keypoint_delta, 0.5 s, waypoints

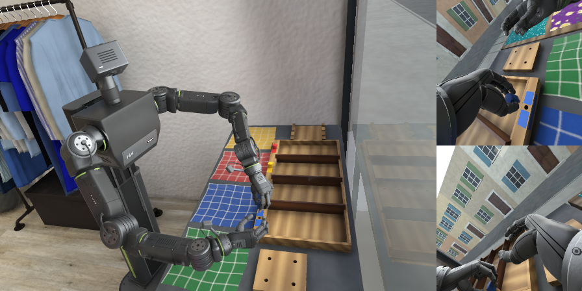R 17 674 700, 51 0 86, 86 0 -51, 29, tips 13 18 104, 20 60 106, 5 61 105, -8 34 55, -17 33 50. L 38 743 841, -9 99 -6, -53 0 85, 16, tips 13 -24 104, 20 -52 105, 5 -54 105, -9 -35 51, -18 -34 46. Base. Camera 844, -7 49 87, 99 15 0

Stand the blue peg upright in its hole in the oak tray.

R500500500504500498496500503t500500500i500499500m500499500r500500500l500500500 L481523494530501504512501528t501496499i500501500m500503500r500500500l500500500 B500500500
